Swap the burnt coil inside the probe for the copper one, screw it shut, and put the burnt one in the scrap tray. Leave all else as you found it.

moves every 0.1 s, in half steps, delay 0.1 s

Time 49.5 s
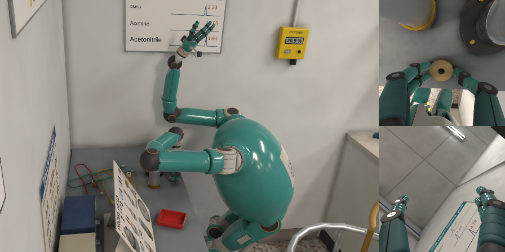C525 R520584696552416486549516586126t500425646i512574647m488574647e490707719 L497764655501600499480502598042t500530645i512470647m488471647e474701585

L496438502i500497500
L492420503m500497500
L482410511498500499500e511444509
L472406518t500501500e510446513
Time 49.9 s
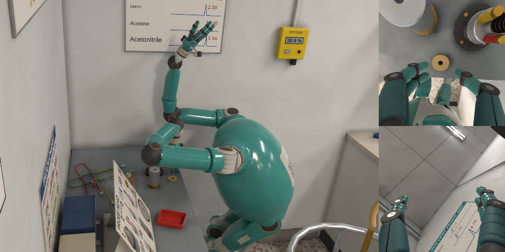C525 R520584696552416486549516586126t500425646i512574647m488574647e490707719 L496749656500600498479502598049t500533645i512467647m488468647e475695585

L454412526497500500500
L440424533t500501500
L426444539497498500500
L424466543
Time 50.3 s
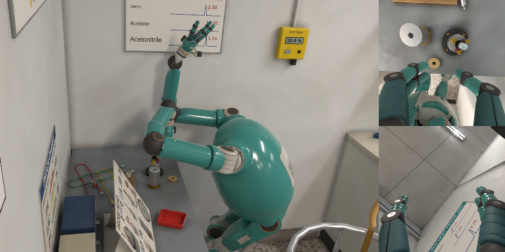C525 R520584696552416486549516586126t500425646i512574647m488574647e490707719 L484731662501600497479503598050t500534645i512467647m488467647e476685590

L439488534
L460504521
L481506510500500500500
hold
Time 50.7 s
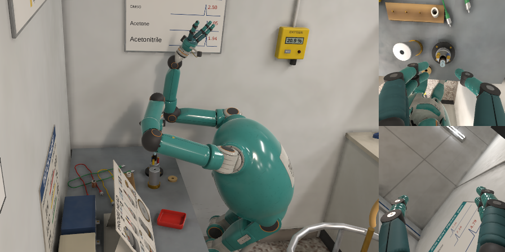C525 R520584696552416486549516586126t500425646i512574647m488574647e490707719 L473729669501600496479504598050t500534645i512467647m488467647e474686598

hold
hold
L500512500t500496500i500504500m500504500
L500524500t500488500i500512500m500512500
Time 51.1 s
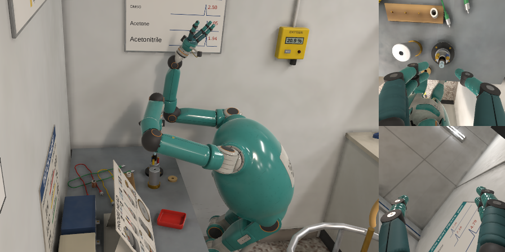C525 R520584696552416486549516586126t500425646i512574647m488574647e490707719 L473729669501600496479504598050t500534645i512467647m488467647e474686598

L500540500t500497500i500503500m500503500
L499550502t500498500i500502500m500502500
L500546500t500498500i500502500m500502500
L500532500t500494499i500505499m500505499
